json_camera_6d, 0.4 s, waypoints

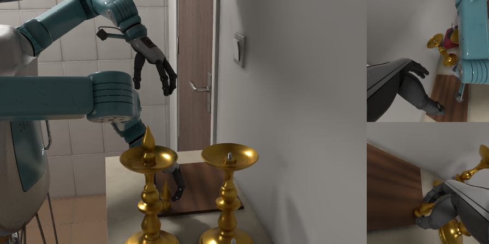R -48 189 1174, 0 94 35, 91 15 -38, 44, tips 15 18 124, 24 76 125, 6 76 125. L -85 -93 1192, 0 93 36, -84 -19 50, 86, tips 15 4 124, 21 -97 126, 4 -97 125. Base. Camera 648, 0 -94 -35
{"right": {"position": [-0.048, 0.189, 1.174], "rotation": [0.411, -0.321, 0.853, 0.912, 0.148, -0.383], "gripper": 0.044, "thumb": [0.015, 0.018, 0.124], "index": [0.024, 0.076, 0.125], "middle": [0.006, 0.076, 0.125]}, "left": {"position": [-0.085, -0.093, 1.192], "rotation": [-0.537, 0.301, -0.788, -0.843, -0.189, 0.503], "gripper": 0.086, "thumb": [0.015, 0.004, 0.124], "index": [0.021, -0.097, 0.126], "middle": [0.004, -0.097, 0.125]}, "base": [0.000, 0.000, 0.000]}

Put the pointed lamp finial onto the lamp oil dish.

{"right": {"position": [-0.049, 0.189, 1.174], "rotation": [0.410, -0.322, 0.853, 0.912, 0.148, -0.383], "gripper": 0.022, "thumb": [0.015, 0.030, 0.124], "index": [0.024, 0.064, 0.125], "middle": [0.006, 0.064, 0.125]}, "left": {"position": [-0.085, -0.093, 1.192], "rotation": [-0.537, 0.301, -0.788, -0.843, -0.189, 0.503], "gripper": 0.086, "thumb": [0.015, 0.003, 0.124], "index": [0.021, -0.097, 0.126], "middle": [0.004, -0.097, 0.125]}, "base": [0.000, 0.000, 0.000]}
